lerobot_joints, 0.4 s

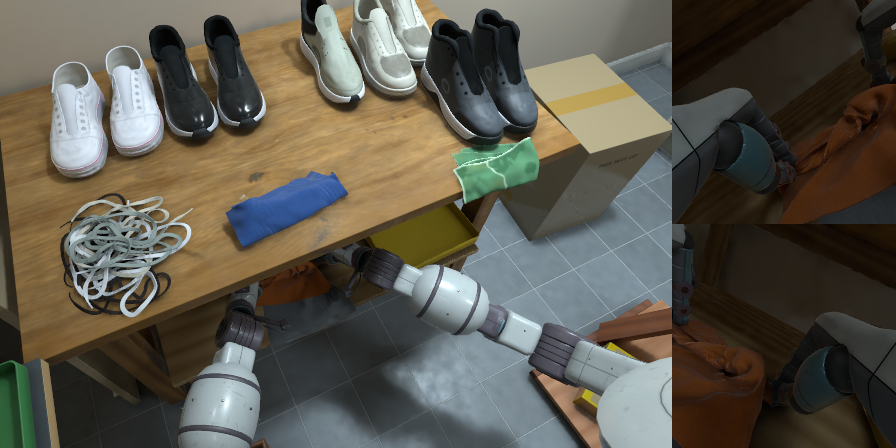R joints 76 10 -43 84 -2 -43 43, 939 96 383, 38 24 -89, 89 16 42, 0, tips 20 53 152, 30 63 155, 6 60 154. L joints 79 50 -49 90 22 -23 38, 934 291 397, 44 -12 -89, -86 25 -46, 0, tips 22 -47 154, 31 -64 155, 6 -61 153. Torso joints 90. Base. Camera 342 345 1495, 50 -25 -83, -43 -90 1
{"right_j1.pos": 75.9, "right_j2.pos": 10.1, "right_j3.pos": -42.5, "right_j4.pos": 84.0, "right_j5.pos": -1.5, "right_j6.pos": -43.0, "right_j7.pos": 42.5, "right_grip.pos": 0, "right_thumb_x.pos": 19.6, "right_thumb_y.pos": 52.6, "right_thumb_z.pos": 152.5, "right_index_x.pos": 29.7, "right_index_y.pos": 62.6, "right_index_z.pos": 154.8, "right_middle_x.pos": 5.6, "right_middle_y.pos": 60.3, "right_middle_z.pos": 154.0, "left_j1.pos": 78.7, "left_j2.pos": 49.7, "left_j3.pos": -49.1, "left_j4.pos": 90.4, "left_j5.pos": 22.3, "left_j6.pos": -22.8, "left_j7.pos": 38.3, "left_grip.pos": 0, "left_thumb_x.pos": 21.6, "left_thumb_y.pos": -46.7, "left_thumb_z.pos": 153.5, "left_index_x.pos": 30.5, "left_index_y.pos": -63.9, "left_index_z.pos": 155.3, "left_middle_x.pos": 6.5, "left_middle_y.pos": -60.7, "left_middle_z.pos": 153.2, "t1.pos": 90.2, "forward.pos": 0.0, "left.pos": 0.0, "turn_left.pos": 0.0}

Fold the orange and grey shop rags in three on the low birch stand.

{"right_j1.pos": 75.8, "right_j2.pos": 10.1, "right_j3.pos": -42.5, "right_j4.pos": 83.8, "right_j5.pos": -1.5, "right_j6.pos": -42.9, "right_j7.pos": 42.5, "right_grip.pos": 0, "right_thumb_x.pos": 22.7, "right_thumb_y.pos": 68.0, "right_thumb_z.pos": 146.7, "right_index_x.pos": 28.8, "right_index_y.pos": 49.6, "right_index_z.pos": 150.2, "right_middle_x.pos": 6.4, "right_middle_y.pos": 56.8, "right_middle_z.pos": 152.3, "left_j1.pos": 80.0, "left_j2.pos": 51.2, "left_j3.pos": -51.3, "left_j4.pos": 91.9, "left_j5.pos": 26.4, "left_j6.pos": -25.4, "left_j7.pos": 36.5, "left_grip.pos": 0, "left_thumb_x.pos": 24.6, "left_thumb_y.pos": -74.9, "left_thumb_z.pos": 142.1, "left_index_x.pos": 28.5, "left_index_y.pos": -43.2, "left_index_z.pos": 146.4, "left_middle_x.pos": 6.8, "left_middle_y.pos": -54.2, "left_middle_z.pos": 149.8, "t1.pos": 89.7, "forward.pos": 0.0, "left.pos": 0.0, "turn_left.pos": 0.0}
